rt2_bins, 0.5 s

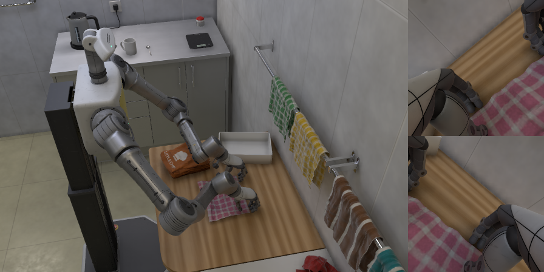R 593 -269 16, -1 -1 -100, 100 8 -1, 30, tips 15 28 134, 25 73 135, 7 74 135, -11 74 132. L 590 -86 16, -1 0 -100, -100 8 1, 30, tips 15 -28 134, 25 -73 136, 6 -74 135, -11 -74 131. Base. Camera 240 -1406 1400, 12 76 -63, 98 -18 -3

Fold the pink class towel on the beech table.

0 125 127 128 128 128 128 209 129 133 128 128 123 128 128 125 128 128 123 128 124 128 128 128 128 128 208 129 124 128 127 133 128 128 131 128 128 132 128 128 128 128
